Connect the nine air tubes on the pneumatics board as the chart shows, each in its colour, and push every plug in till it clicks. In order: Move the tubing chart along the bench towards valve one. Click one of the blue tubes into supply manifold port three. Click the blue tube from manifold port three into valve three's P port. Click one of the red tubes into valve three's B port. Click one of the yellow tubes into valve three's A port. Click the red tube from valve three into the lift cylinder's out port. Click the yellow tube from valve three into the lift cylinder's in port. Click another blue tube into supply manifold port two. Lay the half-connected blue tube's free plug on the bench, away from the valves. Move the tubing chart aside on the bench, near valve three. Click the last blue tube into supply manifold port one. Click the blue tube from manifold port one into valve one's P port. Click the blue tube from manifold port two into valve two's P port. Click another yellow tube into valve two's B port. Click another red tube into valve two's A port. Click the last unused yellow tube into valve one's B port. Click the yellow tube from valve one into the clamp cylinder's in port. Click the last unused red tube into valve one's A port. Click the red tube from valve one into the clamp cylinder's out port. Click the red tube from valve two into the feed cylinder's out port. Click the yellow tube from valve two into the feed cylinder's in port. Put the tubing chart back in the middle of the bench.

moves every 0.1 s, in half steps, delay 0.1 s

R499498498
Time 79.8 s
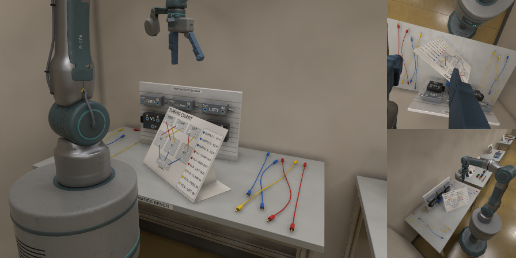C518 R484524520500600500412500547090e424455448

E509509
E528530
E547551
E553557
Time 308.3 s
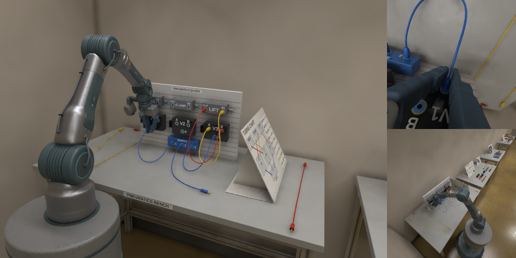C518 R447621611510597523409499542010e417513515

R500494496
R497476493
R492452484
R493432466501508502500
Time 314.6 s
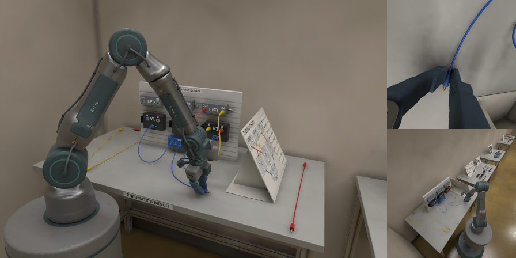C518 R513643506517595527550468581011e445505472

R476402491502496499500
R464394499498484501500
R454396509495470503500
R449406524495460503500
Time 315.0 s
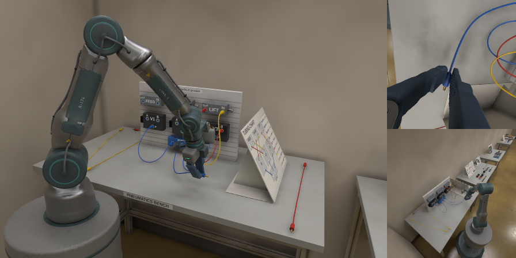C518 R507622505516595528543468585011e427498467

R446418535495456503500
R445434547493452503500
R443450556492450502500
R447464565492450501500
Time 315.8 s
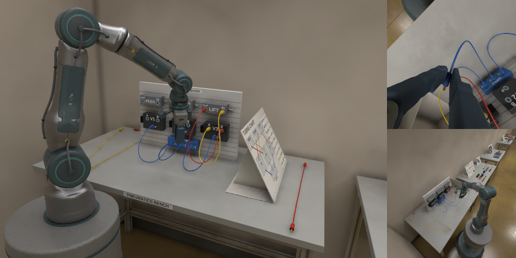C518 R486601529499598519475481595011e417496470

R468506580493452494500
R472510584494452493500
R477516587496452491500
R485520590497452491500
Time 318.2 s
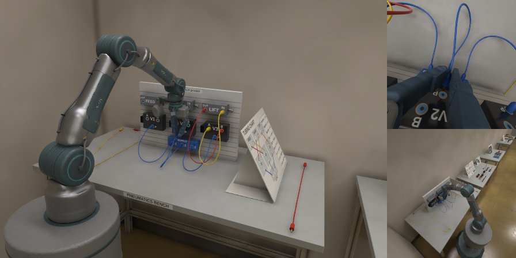C518 R484617585504599510409500541011e433512507

R501498506
R504500514501500497500
R505500515
R505498511
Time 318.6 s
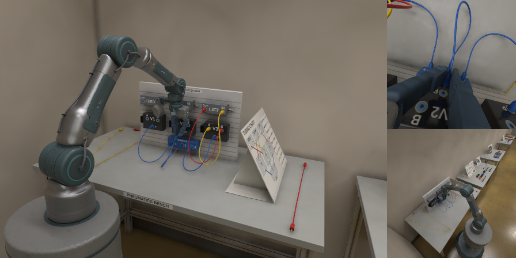C518 R485617587505599510409500541011e434514509

R503498507
R502498505
R502496505
R502496504
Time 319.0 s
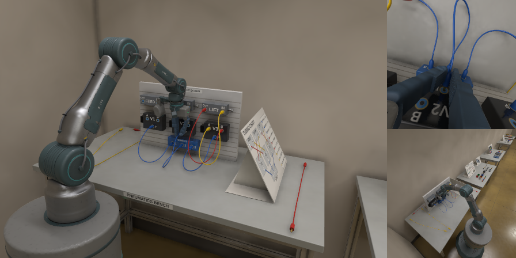C518 R485617589505599510409500541011e435515510

R501498502502500499500
hold
hold
R502496504504500498500
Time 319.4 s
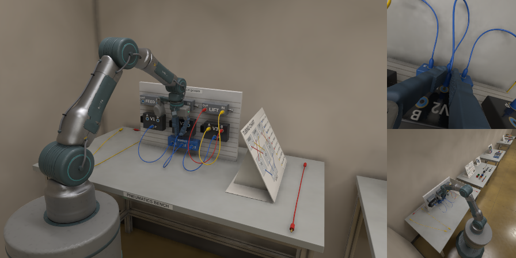C518 R485617589505599511409500541011e435515510

R502494505505500498500
R503492507507500497500
R504490509509500496500
R506492508509500496500
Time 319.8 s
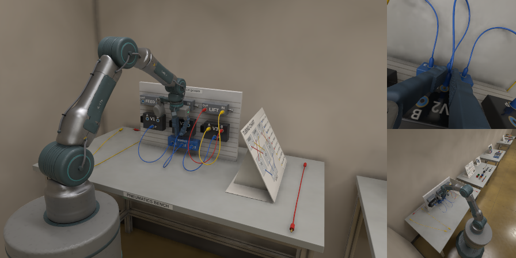C518 R486617590507599515409500541011e434514509

R506492508
R504494505
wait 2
R499498498500500500500
hold
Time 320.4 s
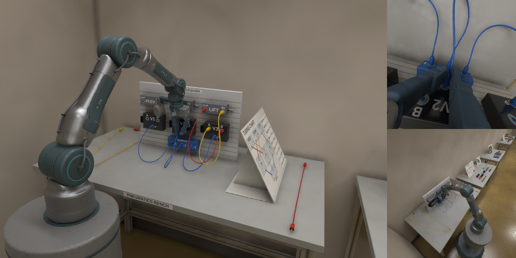C518 R486617590507598516409500541011e434514509

hold
hold
R499496498
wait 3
R499496498500500500508
hold
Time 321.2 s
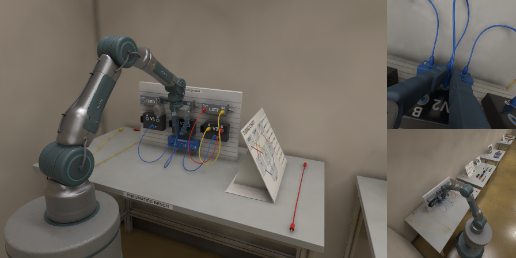C518 R486617590507599516409500541011e434513508

hold
hold
R499500498504500498500
R499508503515500493500
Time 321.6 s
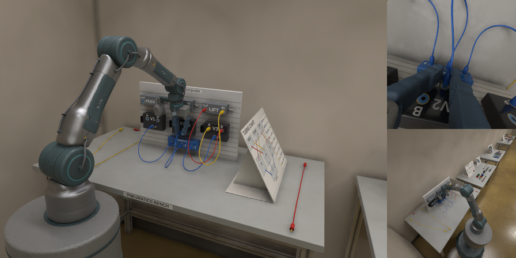C518 R486617590507598516409500541019e434513508

R500516504524500489500
R498516501524500489500
R499510498517500490500
R499504498
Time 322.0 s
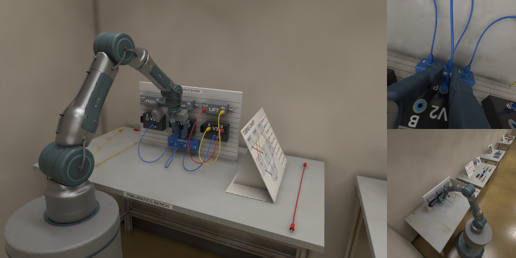C518 R486621591514594532409500541019e432510504

R499500498504500498500
hold
hold
R499498498500502500482
hold
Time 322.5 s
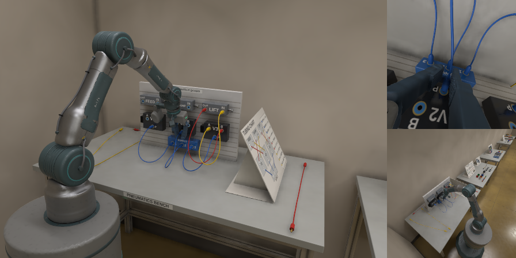C518 R486621591515593533409500541019e431510504

R499498498500500500500
hold
hold
R497496497493500503500
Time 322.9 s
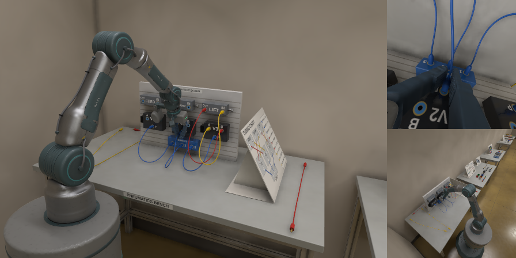C518 R486621591515593533409500541010e431510504

R498492496482500508500
R500492500482500508500
R503496507
R505498511
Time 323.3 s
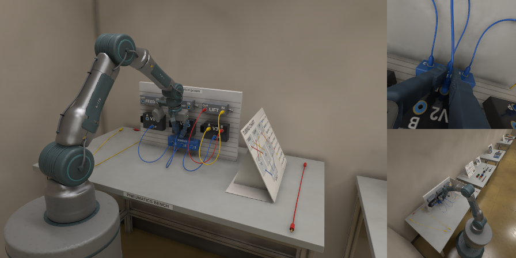C518 R486620591510597523409500541010e433512507

R507496515
R508496516
R508496516
R507496515
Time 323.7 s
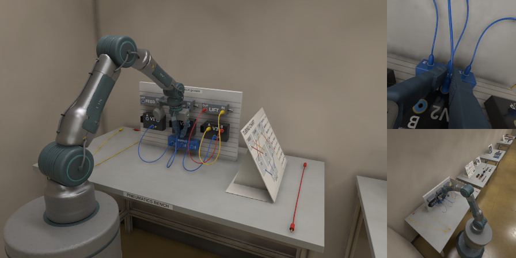C518 R487620592510597522409500541010e434513508

hold
R508494516
R507494515
R505494511
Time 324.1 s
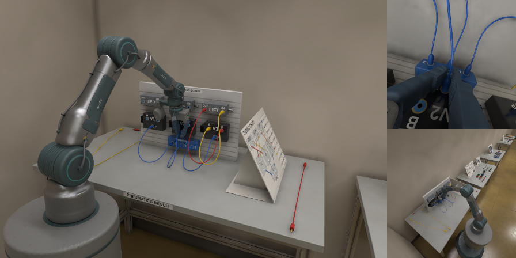C518 R487621592510597522409500542009e434514509

R502492504
R501492502
hold
hold
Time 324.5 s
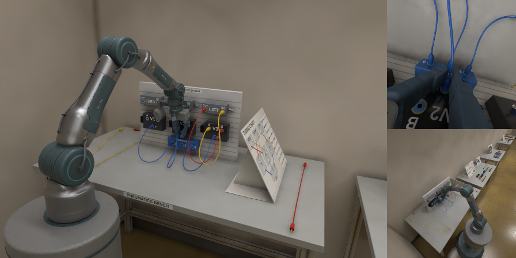C518 R487621592510597522409500542009e434514509

R500492500
R498492496
hold
R498492496502498499511
hold
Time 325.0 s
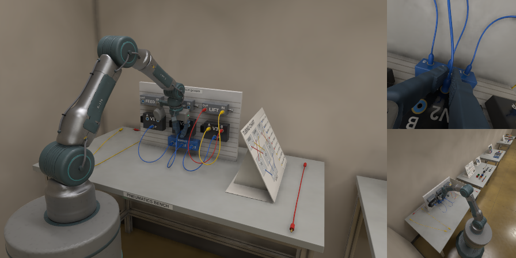C518 R487621592510597523409500541009e434513508

hold
hold
R499494498
R496474491
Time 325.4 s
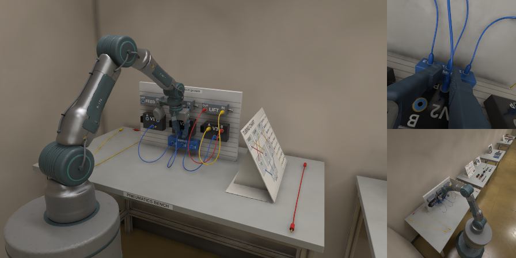C518 R487620592510597523409500541020e434513508

R489450485
R479434479500488500500
R467434475499474503500
R450444473498462505500
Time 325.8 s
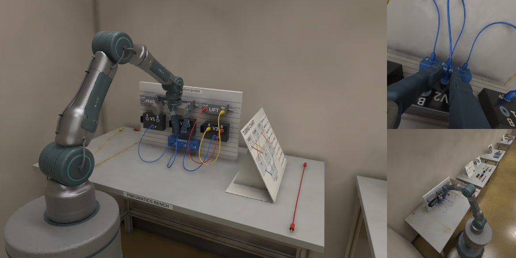C518 R485611590510597524407500537020e430509503

R435460471496452508500
R428472471496448507500
R427482471495446507500
R426488472494446506500
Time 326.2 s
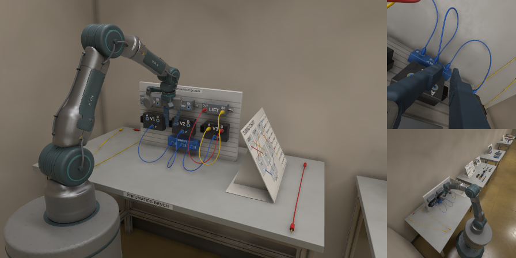C518 R472602584498597523400497505020e425504495

R427494473494446508500
R427496474493446507500
R429500472493444504500
R430502471492444504500
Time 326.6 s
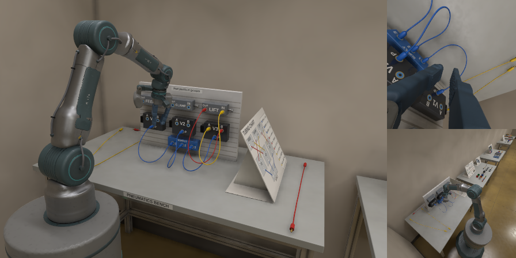C518 R454601577485598514409492460020e420502492

R431502473492446503500
R431504474492446502500
R432506473492446504500
R434508471492446503500
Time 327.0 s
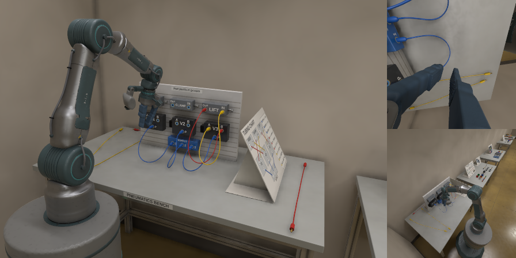C518 R439602572480598501433487427020e416501492

R437508473492446499500
R436510474492446499500
R437510473493446499500
R439512474493444499500
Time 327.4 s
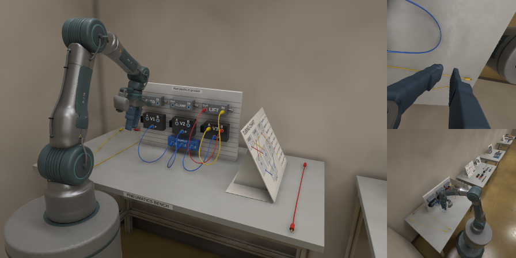C518 R427604567482598489464483408020e412501493

R438514475493444498500
R438516475495446497500
R440516473496446496500
R440516473496446496500
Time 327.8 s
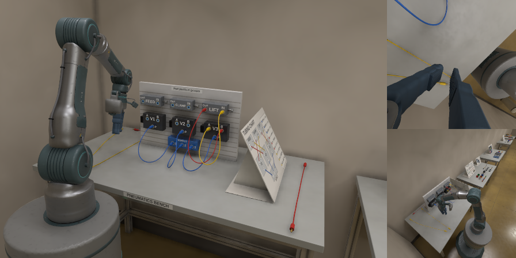C518 R412608561493597478509478403020e405500493

R443520475495446495500
R442524476495446495500
R443526476498446495500
R443530476498446495500
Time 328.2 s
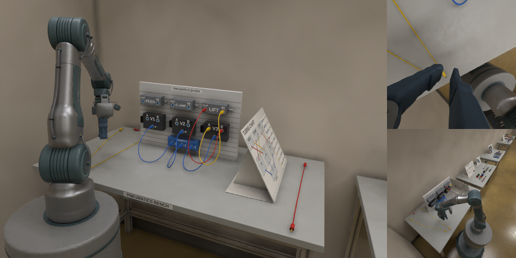C518 R399613556508596474547473416020e398500493

R445532474499446495500
R448540476499446494500
R454544476501448496500
R469548479502454496500
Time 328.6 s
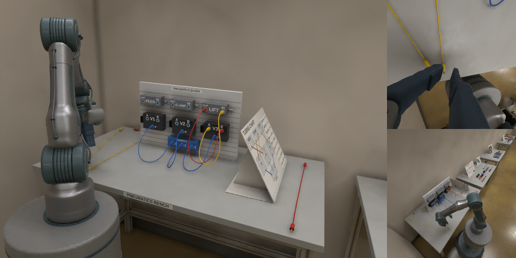C518 R387622551523595479576469442020e391501494

R483548483502462496500
R496544486502476499500
R506536490500488500500
R506522495
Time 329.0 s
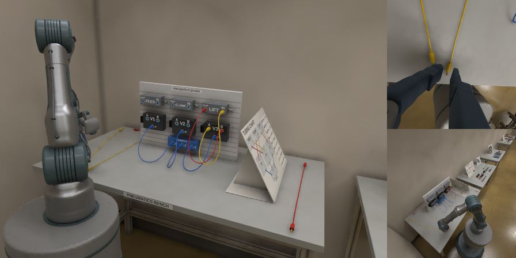C518 R384632548530595486587467462020e387503497

hold
hold
hold
hold
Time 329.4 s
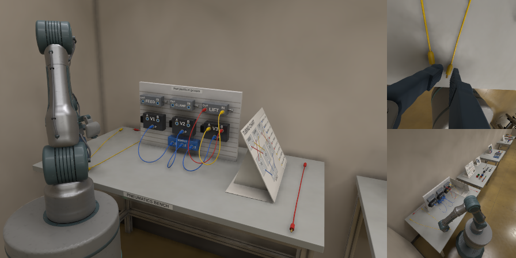C518 R384635548530595486587467463020e387503498

hold
hold
R503498497
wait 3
R505506498
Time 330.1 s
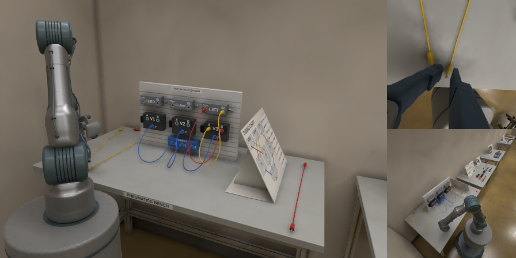C518 R385635548530595486587467463020e387503498

R511518495
R515528494
R516532493
R515530495502502499500
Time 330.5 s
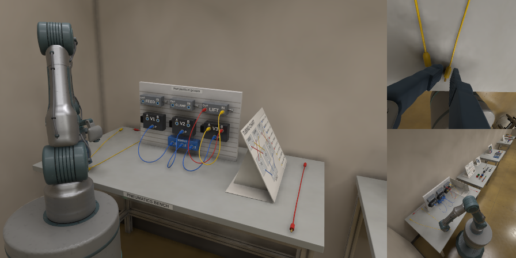C518 R387640547530594486587467463020e387504500

R513522494
R508514494
R506508495
R504506498
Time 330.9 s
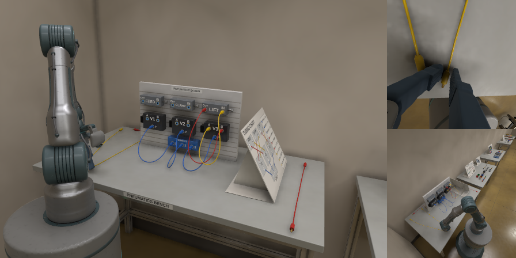C518 R389645547530594487586467462020e387506504

R500506500
R499504498
R499504498
R501506497
hold
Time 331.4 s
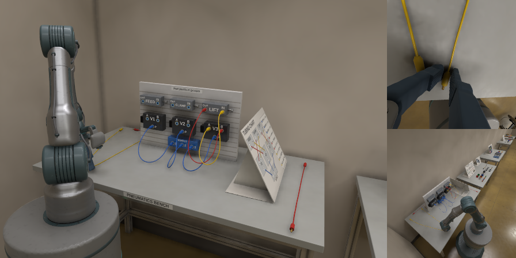C518 R389646547530595487586468462018e386507505

R501506497500500500490
hold
R503504497
hold
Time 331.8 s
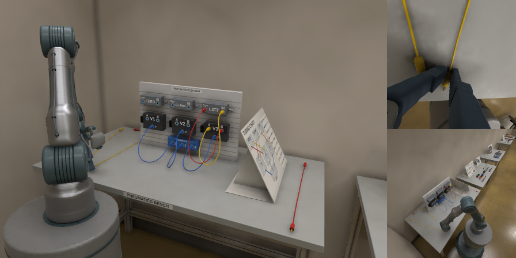C518 R389646547529595487587468461011e386507505

hold
R503502497500500500497
R503502497500500500497
R503502497500500500497
R503502497500500500504
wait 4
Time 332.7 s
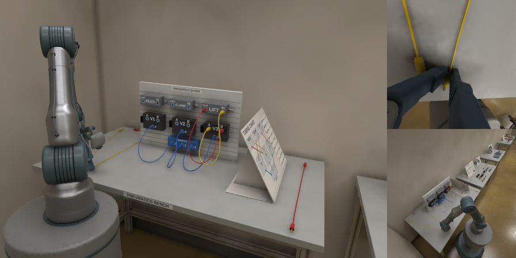C518 R389646547529595487586468461011e386507505

hold
R501478497
R496452502500502500500
R479430512500508500500
R462420522500514500500
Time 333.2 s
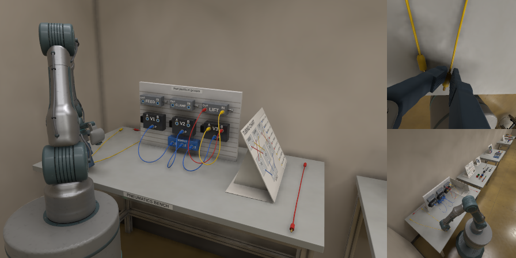C518 R387637548529595487585468459011e388504499

R452408530499520503500
R449400531500524504500
R451394531500526504500
R453394527501528502500
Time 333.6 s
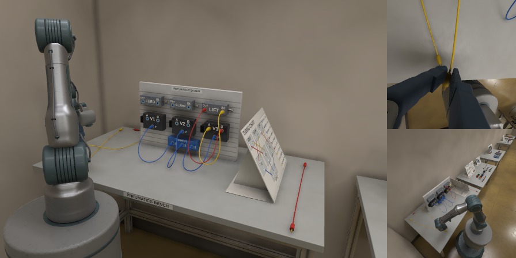C518 R377616555524595483578470445011e388501494

R461392525502532503500
R466392522501534504500
R475390517501536504500
R482390513503538503500
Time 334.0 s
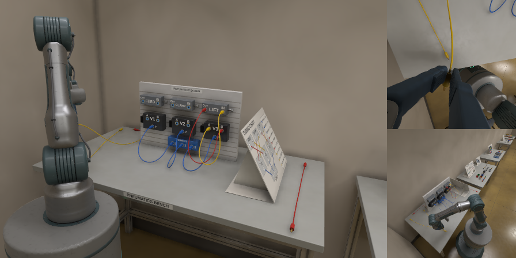C518 R369593561517596479563473427011e389500491

R492392506503540503500
R501396498503542502500
R512398491505544503500
R521402486505544503500
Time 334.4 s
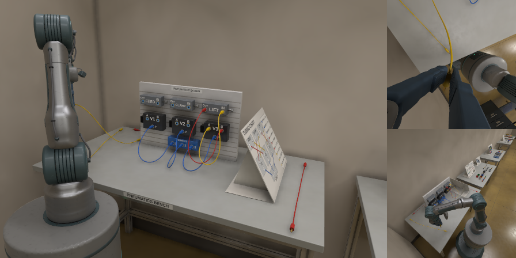C518 R369571561509597479537477410011e393498486

R533408479504544502500
R538416474504546501500
R546424467504546501500
R551430462504546501500
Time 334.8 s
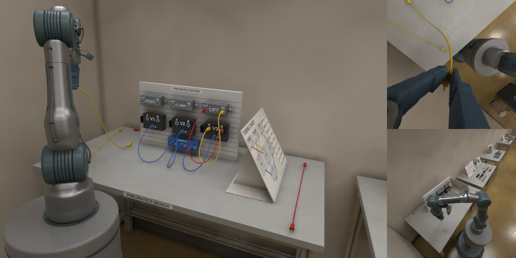C518 R377553556500598481505481402011e397496477

R556436458506546500500
R560442457506546500500
R562448453504546499500
R565452452503544497500
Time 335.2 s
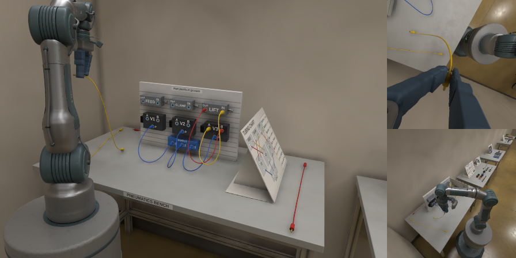C518 R389540547493599486470485406011e401495464

R568456451505544496500
R570460449505546496500
R572466449503546496500
R574472449502546496500
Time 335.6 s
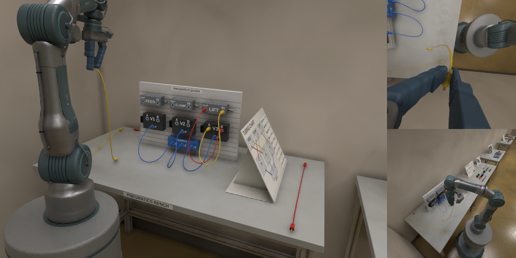C518 R405532536491599493439488421011e400495452

R576476448504544495500
R578478449504544496500
R580484451504546496500
R582490452502546494500
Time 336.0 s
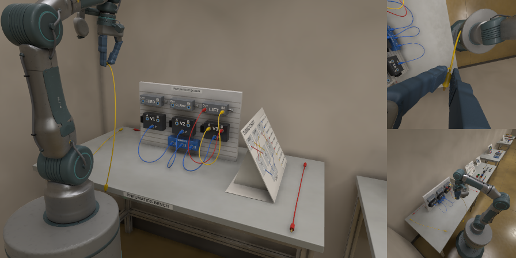C518 R421528525490600499416491447011e395496444

R584496453501546494500
R586502459503546495500
R588512464502544494500
R590522471500544492500
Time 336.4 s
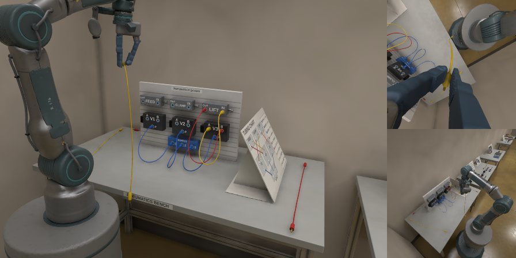C518 R437528517493600504404494474011e391496444

R589534484502544492500
R587544497501544494500
R584556511500542494500
R577568529502538494500
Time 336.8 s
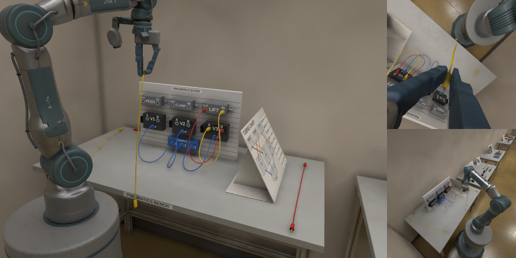C518 R459538516498600507401497512011e392495451

R568576544503534494500
R559580554503532493500
R552582563501526496500
R547584571503520497500
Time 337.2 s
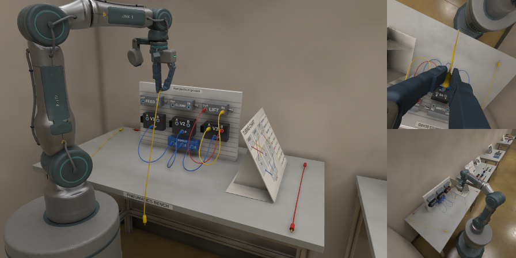C518 R472555527503600507406500535011e401494459

R541588579503512497500
R534588581503506497500
R529586585
R527584587
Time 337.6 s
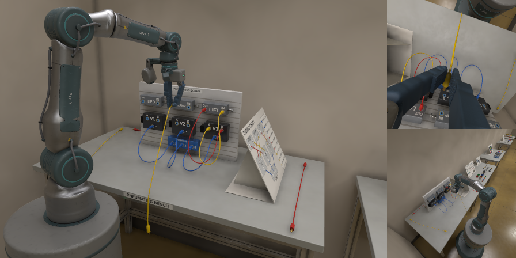C518 R481574544504600508409501542011e413496472

R525584588
R523586588
R522584589504498500500
R517582589
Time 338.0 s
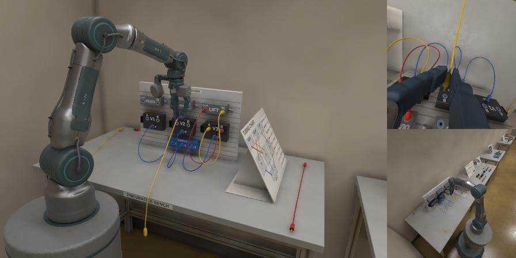C518 R487592563504600508409500542011e426502488

R515572581
R512562569
R512546554
R510530541
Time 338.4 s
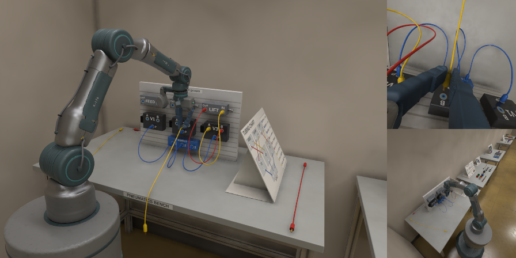C518 R490605577504600509409500541011e432508499

R504514522
hold
R497498499
hold
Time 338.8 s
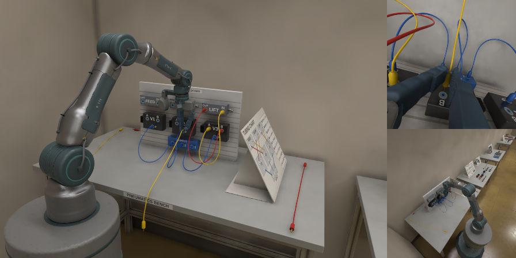C518 R491608581504599510409500541011e435511504

hold
hold
R499498498
hold
